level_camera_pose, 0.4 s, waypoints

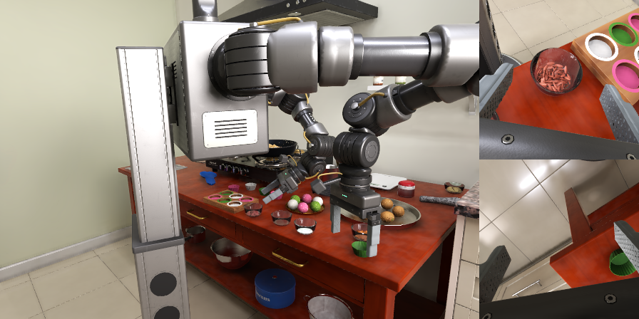R 244 335 635, 0 100 0, -33 0 94, 110. L 82 373 1059, -83 56 2, 2 0 100, 92. Base. Camera 451, -1 21 98, 100 4 0
R561584409500600500467500594110 L520593515417556502502500600092 B500500500

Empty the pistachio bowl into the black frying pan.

L508605515
